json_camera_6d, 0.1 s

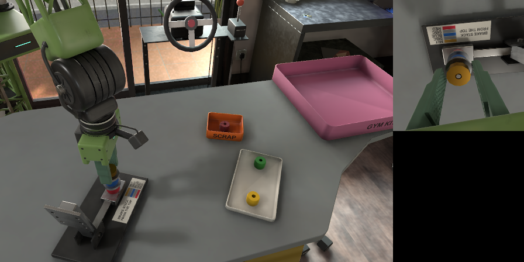R -187 91 661, -5 74 67, -6 67 -74, 40. Base. Camera 613, 5 -74 -67
{"arm": {"position": [-0.187, 0.091, 0.661], "rotation": [0.997, 0.075, -0.008, -0.056, 0.670, -0.740], "gripper": 0.040}, "base": [0.000, 0.000, 0.000]}

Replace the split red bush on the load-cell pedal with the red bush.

{"arm": {"position": [-0.187, 0.091, 0.661], "rotation": [0.996, 0.083, -0.017, -0.069, 0.669, -0.740], "gripper": 0.042}, "base": [0.000, 0.000, 0.000]}
